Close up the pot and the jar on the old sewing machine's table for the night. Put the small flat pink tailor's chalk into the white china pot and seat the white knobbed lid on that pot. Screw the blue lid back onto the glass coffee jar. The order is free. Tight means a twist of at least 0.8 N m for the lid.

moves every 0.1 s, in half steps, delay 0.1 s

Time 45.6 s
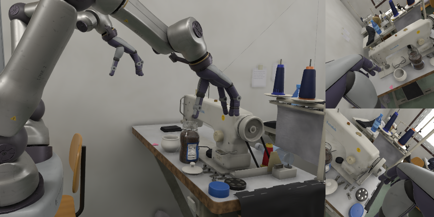C509 R538533456501600500587500549105t516488636i528615637m505616638r482616634 L462509540501600500413501451106t517512636i528385637m506384638r482384634

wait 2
Rr501490502
Rr504459498
Rr506431479
Rr505431459
Rr503457464
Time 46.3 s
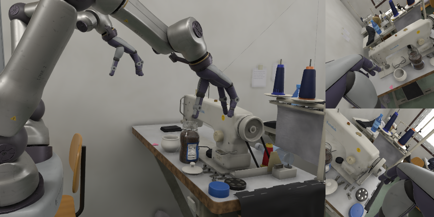C509 R538533456501600500587500549105t516488636i528615637m506616638r488550617 L462509540501600500413501451106t517512636i528385637m506384638r482384634

Rr501482473
Rr500494486
Rr500497492 Li500501500r500501500
R500506500t500506501i499494501m500494500 L506506500t500499500r500504500
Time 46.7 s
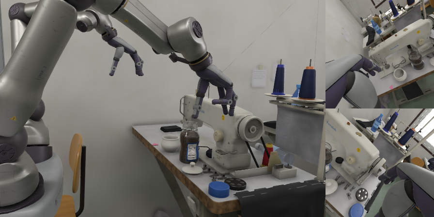C509 R538533456501600500587499549105t516488636i528615637m505616638r489532590 L462509540501600500413501451106t517512636i528385637m505384638r482384634

R502512499t500511501i499489501m500488500 L517514499t500488503i500507502m500504500
R506524498501502502500t500508501i499488500m500488500 L534530499494500500500t500498501i500503501m500503500r500502500
R506536500499506503500t500505500i500497500m500495500 L552548500484502498500t500499500m500503500r500501500
R508544499500514504500t500504500i500497500m500496500 L564560502470506495500
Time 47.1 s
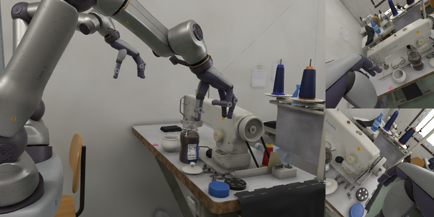C509 R539537456500600500588500548090t517497637i527603638m506604638r489531588 L468514540500600497413499451102t517506637i528390639m505387638r483388634

R510544498500520504500t500506501i500499500r500500499 L564564503454508493500
R510544498498524505500t500519501i499491501m500490500r500499496 L559558506452508488500
R508540499496526506500t500501500i500501500m500499500r500500499 L551548507457506481500
R508540499496528506500t500511500i500495501m500493500r500499498 L544542506465502478500
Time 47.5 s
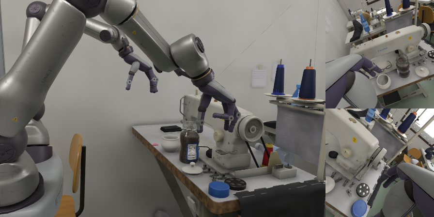C509 R541548455495600499595505531072t517510638i527599639m505598638r489530586 L482528539507592462409490460104t517508636i528389638m505388638r483388634

R508536499497530503500t500491499i500503499m500504500r500501502 L539538505470496480500
R508536499498530501500 L536538504473494481500
R506534500497530499500 L536538502473494483500
R506536500497530497500r500500501 L538540502474494485500
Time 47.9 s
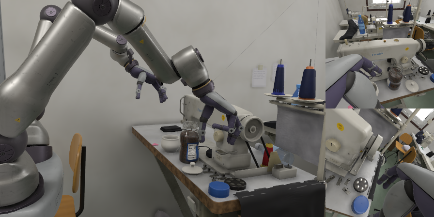C509 R543555455493600499599507512081t517503637i527601638m506601638r489531588 L491535539519581445409494460104t517508636i528389638m505388638r483388634

R506536500498530496500 L537542500473494487500
R506536498500530496500 L539544499470496486500
R506540498500532494500 L545548499467496483500
R507546497500534494500 L554554499465494478500
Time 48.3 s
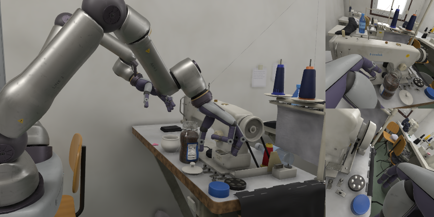C509 R544563455496600499599504489084t517501637i527602638m506602638r489531588 L500544538529566430410494458104t517508636i528389638m505388638r483388634

R508554499502534495500 L562562498462494472500
R508558499502530495500 L567566500465492473500
R506556498501522497500 L567566500472494479500
R504544498500514500500 L553552497484496487500
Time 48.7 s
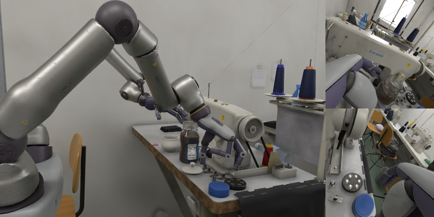C509 R546575454500600500594500466084t517501637i527602638m506602638r489531588 L514556538541540418411499454104t517508636i528389638m505388638r483388634

R502530499 L535534496
R500514500 L520516496
R500506500
L501502497
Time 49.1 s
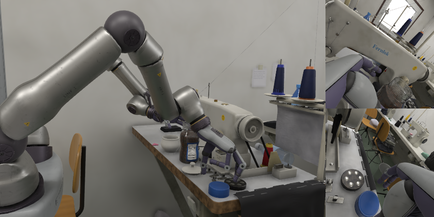C509 R546580454500600500592500462084t517501637i527602638m506602638r489531588 L521562537544534417411500454104t517508636i528389638m505388638r483388634

L499500498
hold
R500504500 L502502495
R501510502 L504506490
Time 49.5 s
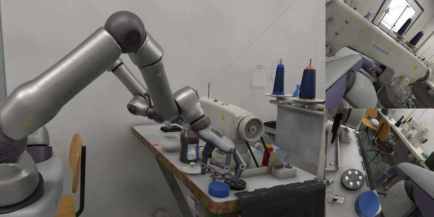C509 R546581454500600500592500462084t517501637i527602638m505602638r489531588 L522563536544534417411500453104t517508636i528389638m505388638r483388634

R501522502 L511514480
R499532503 L516524470
R499538503 L520530464
R501536502 L520528464
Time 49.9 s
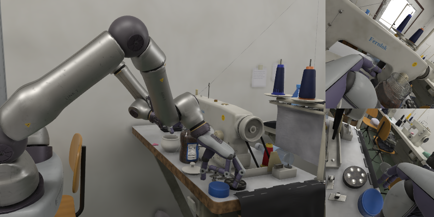C509 R546587455500600500592500462084t517501637i527602638m505602638r489531588 L525567531544534417411500453104t517508636i528389638m506388638r483388634

R502528499 L518526466
R500518500 L514524472
R499508503 L510518478
R500502500 L508512484
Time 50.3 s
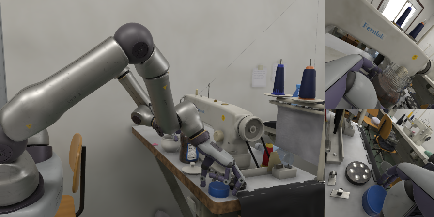C509 R546591455500600500592500462084t517501637i527602638m506602638r489531588 L528572524544534417412500453104t517508636i528389638m505388638r483388634

R500500500 L505506491
hold
hold
Rt500502500i500497500m500497500 Lt500495501i500502500m500503500r500503500
Rt500504500i500495500m500495500 Lt500493500i500504499m500505500r500505500
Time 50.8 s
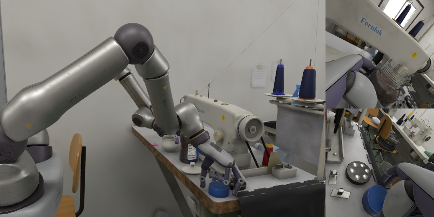C509 R546591455500600500592500462083t517501637i527601638m506601638r489531588 L529573523544534417412500453103t517508637i528390638m505388638r483389634

Lt500494500m500505500
Rt500504500i500495500m500495500 Lt500496500i500504500m500505500r500505500
Rt500504500i500495500m500495500 Lt500495500i499506500m500505500r500505500
Rt500504500i500495500m500495500 Lt500495500i499506500m500505500r500505500
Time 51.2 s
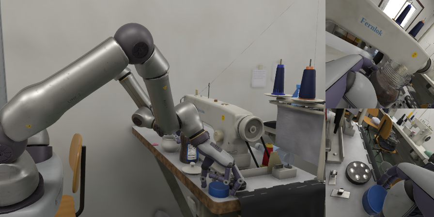C509 R546591455500600500592500462072t517506637i526595638m506595638r489531588 L529573523544534417412500453089t517500637i527395638m505395638r483395634

Rt500504500i500495500m500495500 Lt500495500m500505500r500505500
Rt500504500i500495500m500495500 Lt500495500i500505500m500505500r500505500
Rt500504500i500495500m500495500 Lt500495500i499506500m500505500r500505500
Rt500504500i500495500m500495500 Lt500495500m500505500r500505500
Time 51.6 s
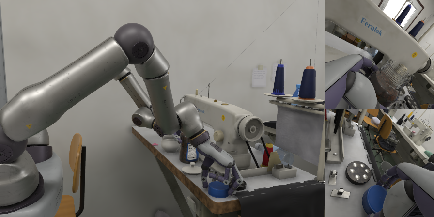C509 R546591455500600500592500462062t517510637i526589638m506589638r489531588 L529573523544534417412500453077t517494637i527401638m506401638r484401634

Rt500499500i500495500m500495500 Lt500496500i500501500m500505500r500505500
Rt500508500m500496499r500500499 Lt500501500i500499500m500505500r500505500
Rt501525497i499490499m500490497r500499495 Lt500492500i500506500m500502500r500504500
Rt502540492i499484497m500484495 Lt501476498i499516500m500506499
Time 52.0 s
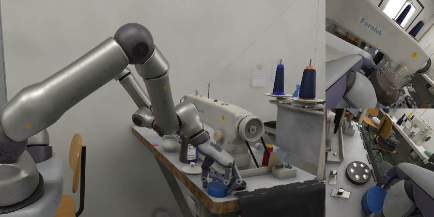C509 R546591455500600500592500462059t517511637i526586638m506586638r489531587 L529573523544534417412500453074t517493637i527402638m506404638r484406634

Rt503541491i499482497m500481494r500499495 Lt502461494i498523499m500510499r500505500
Rt503542489i498478495m500478493r500499495 Lt502459492i498523498m500512498r500506500
Rt503541490r500499495 Lt503458492i498525498m500513498
Rr500499495
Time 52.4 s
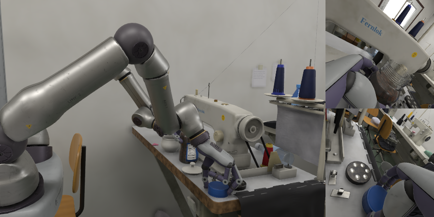C509 R546591455500600500592500462057t517513637i526586638m506586638r489529580 L528573523544534417411500453070t517491637i527404638m505405638r484407634

Rr500499495 Lm500513498r500506499
Ri498479496r500499495
Rr500499495
Rr500500495
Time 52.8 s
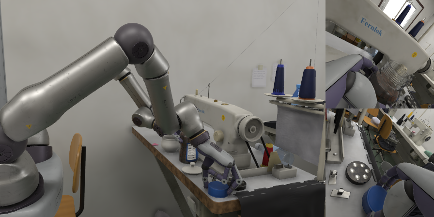C509 R546591455500600500592500462057t517513637i526586638m506586638r489528574 L528573523544534417412500453070t517491637i527405638m506405638r484407634

R500494500
R499482503
R499466507499498498500
R496450517499494498500
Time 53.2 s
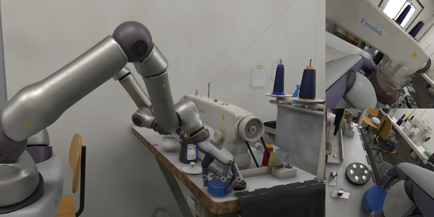C509 R546587456501600500593499462057t517513637i526586638m505586638r489528571 L528573523544534417412500453070t517491637i527405638m506405638r484407633

R490432534497476503500
R489422552495458509500
R489432557496450510500
R488444555496450510500
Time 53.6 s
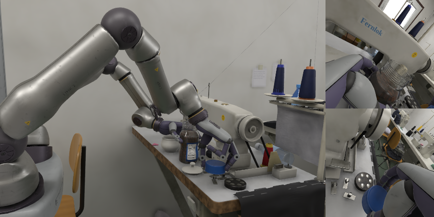C509 R544572465496600497599504488057t517513637i526586638m506586638r489528571 L528573523544534417412500453070t517491637i527405638m506405638r484407633

R489456550496452510500
R490464548498452512500
R490468543499454509500
R492470542502454506500
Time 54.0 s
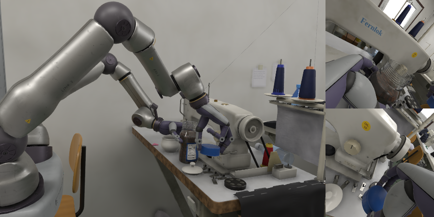C509 R541564476490599492596511524057t517513637i526586638m506586638r489528571 L528573523544534417412500453070t517491637i527405638m505405638r484407633

R491474541502456506500
R490476539502458504500
R488476540503458501500
R490478539503458501500
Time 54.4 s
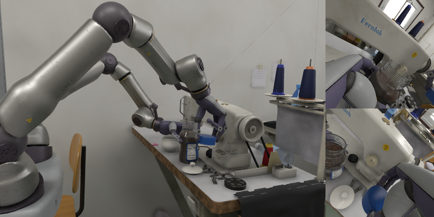C509 R539558485490599491583513554057t517513637i526586638m505586638r489528571 L528573523544534417412500453070t517491637i527405638m505405638r484407633

R490478539503458501500
R490478539503458503500
R488478544503456503500
R486478549505452502500
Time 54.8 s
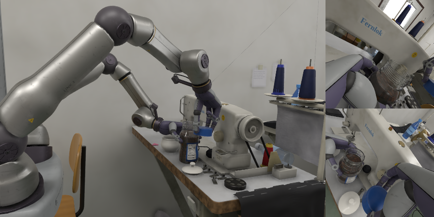C509 R536553494492599490561513578057t517513637i526586638m506586638r489528571 L528573523544534417412500453070t517491637i527405638m505405638r484407633

R484474554509448501500
R484472561510446498500
R480472571512444497500
R479474578513446495500
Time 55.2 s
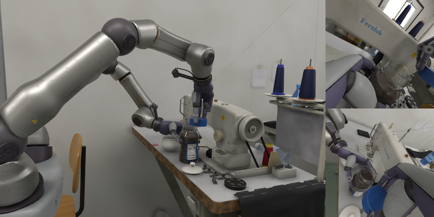C509 R533547508497600495525506597057t517513637i526586638m505586638r489528571 L528573523544534417412500453070t517491637i527405638m506405638r484407633

R479478578511460495500
R480488571506476498500
R487504551502488499500 Lt502458491i499524497r500506500
R493512529
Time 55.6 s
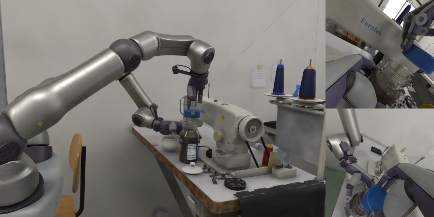C509 R528544523500600499504501600057t517513637i526586638m506586638r489528571 L528573523544534417412500453070t517491637i527405638m505405638r484407633

R500508511
hold
hold
R500500500
R500502500
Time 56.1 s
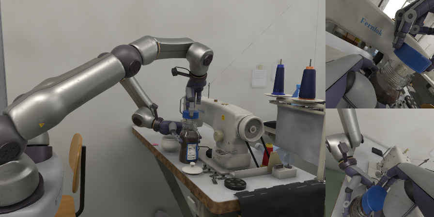C509 R528546524500600499504501600057t517513637i526586638m505586638r489528571 L528573523544534417412500453070t517491637i527405638m505405638r484407634

R500506500
R500510500502500499500
R499510498
R499510498
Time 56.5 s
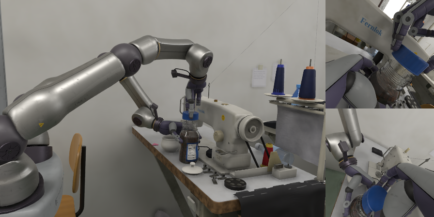C509 R528547524500600500504500600057t517513637i526586638m506586638r489528571 L528573523544534417412500453070t517491637i527405638m506405638r484407634

R500512500
R500512500
R500510500
R500510500
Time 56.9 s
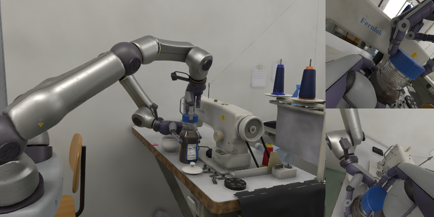C509 R528550524500600500504500600057t517513637i526586638m505586638r489528571 L528573523544534417412500453070t517491637i527405638m506405638r484407634

R500512500
R500512500
R500510500
R500510500
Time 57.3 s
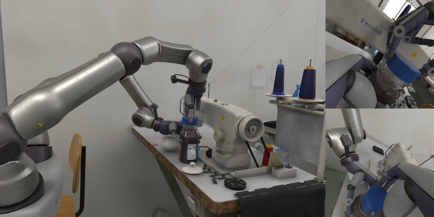C509 R528552524500600500504500600057t517513637i526586638m506586638r489528571 L528573523544534417412500453070t517491637i527405638m505405638r484407634

R500512500
R500512500
R500510500
R500510500
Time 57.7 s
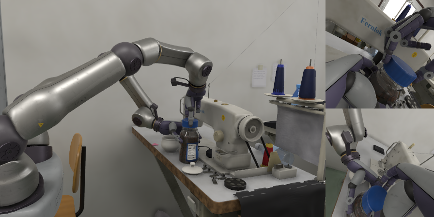C509 R528555524500600500504500600057t517513637i526586638m506586638r489528571 L528573523544534417412500453070t517491637i527405638m505405638r484407634

R500512500
R500512500
R500500500
hold
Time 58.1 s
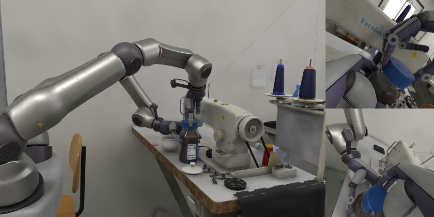C509 R528555524500600500504500600057t517513637i526586638m506586638r489528571 L528573523544534417412500453070t517491637i527405638m505405638r484407634

hold
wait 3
R500500500500508500500
R500502500500528500500
R501502497500552500500
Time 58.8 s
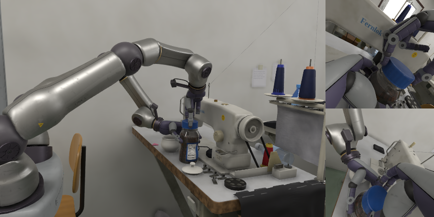C509 R528556525500600500509500600057t517513637i526586638m506586638r489528571 L528573523544534417411500453070t517491637i527405638m505405638r484407634

R504504494498572496500
R504506490492570486500
R501508487484558478500
R498506490485570485500
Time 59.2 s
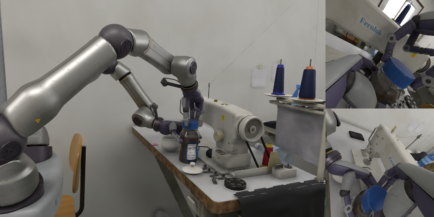C509 R529555523507600494559501581057t519514637i526587638m506587638r489528571 L529573523543534417411500454070t518491637i527405638m505405638r484408634

R497504499503608503500t499540489
R500502506521638509500 Lt500458491i499523497r500505500
R504502505517630504500 Li499523498m500511498r500505500
R504502500504610498500
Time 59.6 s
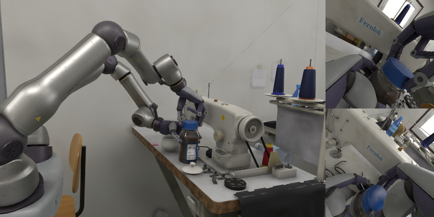C509 R528555524500600500599500517057t516513637i526587638m505587638r489528571 L528573523544535417411500454070t517492637i527405638m505406638r484408634

R501504497499590498500
R499506498497568499500
R501506497497544499500
R499506498t504541490
